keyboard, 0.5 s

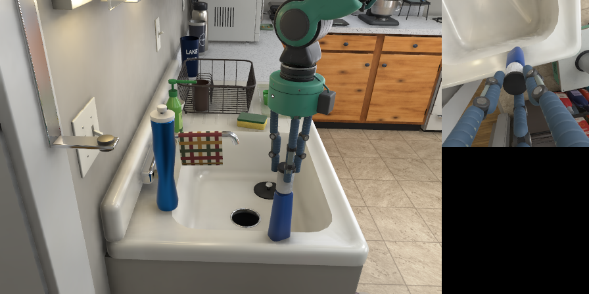R 144 420 674, 0 100 0, 89 0 45, 36. Camera 603, 1 48 88, 100 -2 0

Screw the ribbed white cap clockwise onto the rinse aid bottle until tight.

> a1 f2 x10
